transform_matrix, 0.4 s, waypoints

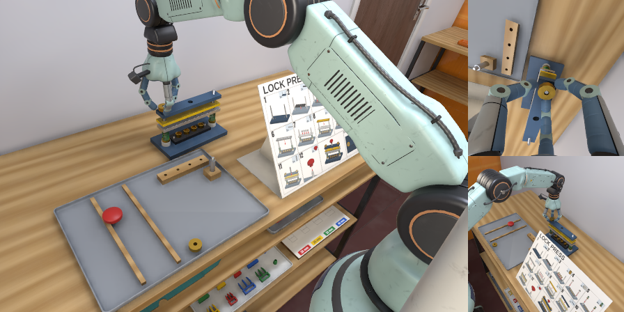R 653 90 151, 0 0 -100, 98 -18 0, 34, tips 0 -25 147, 21 13 147, -21 13 147. Base. Camera -29 428 612, 57 -52 -64, -61 -79 9
matrix: 0.179 0.984 0.005 0.653 0.984 -0.179 0.005 0.090 0.006 0.004 -1.000 0.151; gripper: 0.034; thumb: 0.000 -0.025 0.147; index: 0.021 0.013 0.147; middle: -0.021 0.013 0.147
base: 0.000 0.000 0.000

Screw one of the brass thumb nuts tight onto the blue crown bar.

matrix: -0.613 0.790 0.003 0.653 0.790 0.613 -0.001 0.090 -0.003 0.002 -1.000 0.151; gripper: 0.033; thumb: 0.000 -0.024 0.147; index: 0.021 0.012 0.147
